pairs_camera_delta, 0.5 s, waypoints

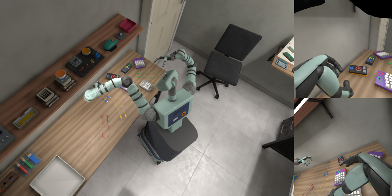R 104 -297 1561, -63 76 -15, -72 -49 50, 81, tips 13 -10 103, 18 89 104, 3 90 105. L -373 -92 1496, 45 8 89, 43 85 -29, 14, tips 14 -21 90, 14 -58 91, 5 -37 62. Base. Camera 1533, 12 -46 -88

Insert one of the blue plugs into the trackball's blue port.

R: position x=+0 y=+0 z=+0 rotation rx=+0.1 ry=+0.0 rz=+0.0 | L: position x=-7 y=+13 z=+57 rotation rx=-7.2 ry=+14.4 rz=+29.4 grip=+1 thumb thumb_x=+0 thumb_y=+0 thumb_z=+0 index index_x=+0 index_y=+0 index_z=+0 middle middle_x=+0 middle_y=+0 middle_z=+0 | base forward=+0 left=+0 turn_left=+0.0
